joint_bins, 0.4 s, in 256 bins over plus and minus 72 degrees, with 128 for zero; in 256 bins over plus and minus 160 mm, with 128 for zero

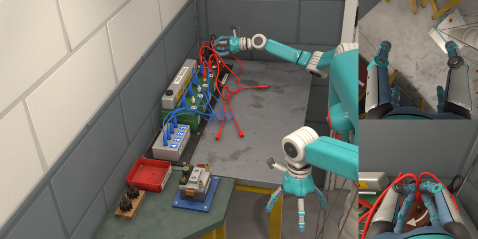R joints 6 55 28 74 80 -27 103, 519 -748 960, 96 -23 -15, -27 -66 -70, 13, tips 0 -11 122, 11 0 122, 0 16 122, -15 0 122. L joints 118 97 -108 132 -71 79 -39, 328 346 984, 0 -1 -100, -1 -100 1, 126, tips 0 73 123, 73 0 123, 0 -73 123, -73 0 123. Torso joints 386. Base. Camera 528 1243 1881, 8 -83 -55, -100 -4 -9

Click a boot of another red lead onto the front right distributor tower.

127 128 128 129 128 128 129 0 128 128 128 128 128 128 128 128 128 128 128 128 128 128 128 128 128 128 128 255 128 128 128 128 128 128 128 128 128 128 128 128 128 128 128 128
